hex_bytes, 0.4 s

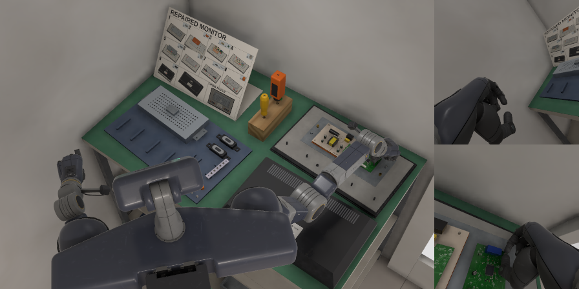R 507 1614 1092, 0 100 0, 83 0 55, 0, tips 18 35 106, 19 54 108, 6 45 63, -11 43 56, -22 41 51. L -506 1433 971, -11 82 56, 15 57 -81, 6, tips 17 -32 107, 18 -62 108, 6 -43 74, -10 -40 66, -21 -39 59. Base. Camera 1643, -4 81 59, 100 5 0

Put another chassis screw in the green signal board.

800800800800800800F127FD7BE8057F485D8088007FA8197FF7F48118097FA813800800800800800800F0D800800800800800800800800800800800800800800800800800800
